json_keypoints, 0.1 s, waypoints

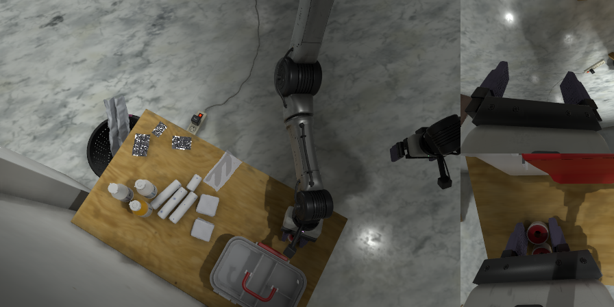R 663 -292 24, 41 -15 -90, -35 -94 0, 40. L 446 40 90, 0 0 -100, 0 -100 0, 94. Base. Camera 693 -464 1054, -26 0 -97, 2 100 -1
{"right": {"points": [613.6, -274.2, 131.7, 673.1, -263.9, 23.7, 652.3, -320.3, 23.6]}, "left": {"points": [445.8, 40.1, 210.0, 445.7, -16.8, 89.9, 445.7, 97.2, 90.0]}, "base": [0.0, 0.0, 0.000]}

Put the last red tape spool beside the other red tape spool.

{"right": {"points": [614.0, -275.3, 132.7, 676.6, -255.7, 24.7, 649.4, -329.8, 24.3]}, "left": {"points": [446.7, 40.3, 211.3, 446.7, -16.7, 91.3, 446.7, 97.3, 91.3]}, "base": [0.2, 0.4, 0.000]}
